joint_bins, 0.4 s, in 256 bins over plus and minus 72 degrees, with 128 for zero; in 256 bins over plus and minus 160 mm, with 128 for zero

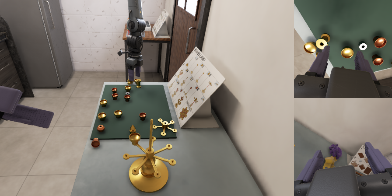R joints -38 12 3 134 -22 -11 -40, 398 -170 430, 89 42 -17, 38 -48 79, 94. L joints 3 82 -83 94 -10 -11 94, 97 535 108, 0 0 -100, 4 -100 0, 58. Torso joints 726. Base. Camera 651 -263 597, -42 72 -55, 85 52 3

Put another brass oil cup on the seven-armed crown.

128 128 128 128 128 128 128 255 119 124 124 102 141 150 128 158 128 128 128 128
